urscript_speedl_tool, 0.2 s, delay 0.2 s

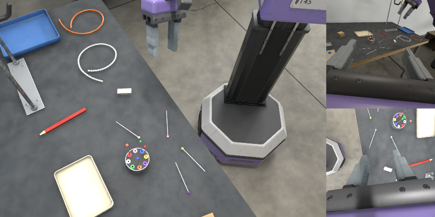R 4 505 474, -2 92 -40, -80 -25 -54, 49. L 468 511 282, -99 7 10, 10 1 100, 94. Camera 785, 1 86 51, 100 -1 0

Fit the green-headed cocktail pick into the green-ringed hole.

speedl(in_tool([0.055, 0.110, 0.181, 0.05, -0.09, 0.26]), a=5) # right
rq_move(184) # right
speedl(in_tool([0.000, 0.000, 0.000, 0.00, 0.00, 0.00]), a=5) # left
rq_move(0) # left
